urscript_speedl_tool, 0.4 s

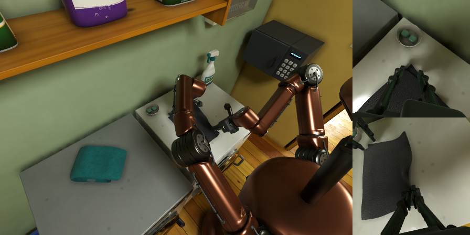R 275 803 538, -25 90 36, 82 0 57, 4. L 39 796 650, -36 91 19, 46 -1 89, 44. Camera 842, 5 80 60, 100 -7 0

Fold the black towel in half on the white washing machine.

speedl(in_tool([0.000, 0.000, 0.000, 0.00, 0.00, 0.00]), a=5) # right
rq_move(255) # right
speedl(in_tool([-0.014, 0.026, -0.007, -0.31, -0.03, 0.60]), a=5) # left
rq_move(153) # left
